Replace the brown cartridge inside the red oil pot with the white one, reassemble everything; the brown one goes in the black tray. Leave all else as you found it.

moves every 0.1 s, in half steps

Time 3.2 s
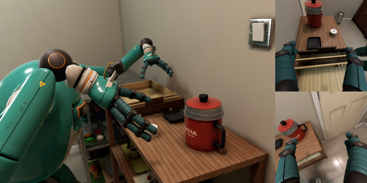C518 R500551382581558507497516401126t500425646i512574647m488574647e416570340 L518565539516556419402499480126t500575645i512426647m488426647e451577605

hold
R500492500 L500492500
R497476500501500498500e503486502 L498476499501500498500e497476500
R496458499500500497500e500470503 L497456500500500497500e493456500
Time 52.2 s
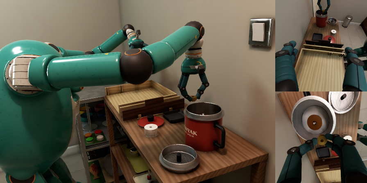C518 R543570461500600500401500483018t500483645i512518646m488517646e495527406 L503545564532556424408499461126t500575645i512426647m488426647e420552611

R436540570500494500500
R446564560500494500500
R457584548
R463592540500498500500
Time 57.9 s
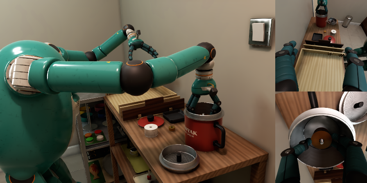C518 R553587451500600501402501478049t500467646i512533647m488533647e494534404 L503545564532556424408499461126t500575645i512426647m488426647e420552611

Rt500509498i500492498m500493499
R500500500t500510498i500491499m500492499
R500490500t500510498i500491499m500492499
R500476500t500510498
R500458500
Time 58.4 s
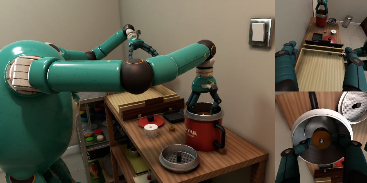C518 R553584451500600500402500478048t500467645i512532647m488532647e494533404 L503545564532556424408499461126t500575645i512426647m488426647e420552611

R500446500
R500438500
R500436500
R500440500
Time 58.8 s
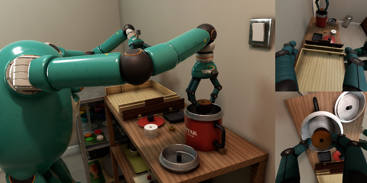C518 R553571451500600500402500478048t500467645i512532647m488532647e495527405 L503545564532556424408499461126t500575645i512426647m488426647e420552611

R500450500
R499472502
hold
R500500500
hold
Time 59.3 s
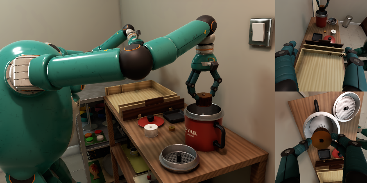C518 R553566451500600500402500478048t500467645i512532647m488532647e495524406 L503545564532556424408499461126t500575645i512426647m488426647e420552611

R499500504
R492498524
R486496549
R481494573
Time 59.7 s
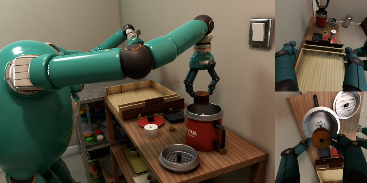C518 R551565456500600500402500478048t500467645i512532647m488532647e495524409 L503545564532556424408499461126t500575645i512426647m488426647e420552611

R475496588e508492550
R473504594
R474516593
R477540585
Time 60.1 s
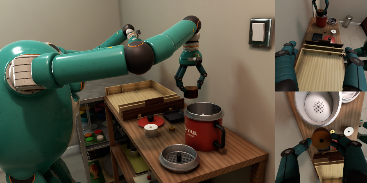C518 R545566476500600500402500478048t500467645i512532647m488532647e497524421 L503545564532556424408499461126t500575645i512426647m488426647e420552611

R480556577
R481564573
R480564572
R480564572
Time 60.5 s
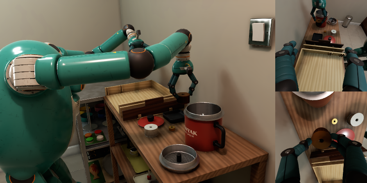C518 R541579492500600500402500478048t500467645i512532647m488532647e497530432 L503545564532556424408499461126t500575645i512426647m488426647e420552611

R480566572
R481568570
R484568563
R489562542
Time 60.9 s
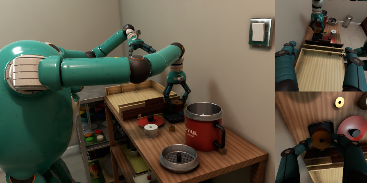C518 R536594507500600500402500478048t500467645i512532647m488532647e494538445 L503545564532556424408499461126t500575645i512426647m488426647e420552611

R495556521
R498542506e497514508
R499528502
R500512500
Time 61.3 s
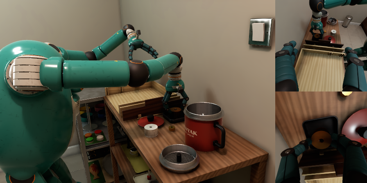C518 R535603510500600500402500478048t500467645i512532647m488532647e493541448 L503545564532556424408499461126t500575645i512426647m488426647e420552611

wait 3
Rt500505499i500496499m500496499
R500498500t500499500i500499500m500499500
Rt500498500i500502500m500502500
R500492500t500497500i500503500m500503500
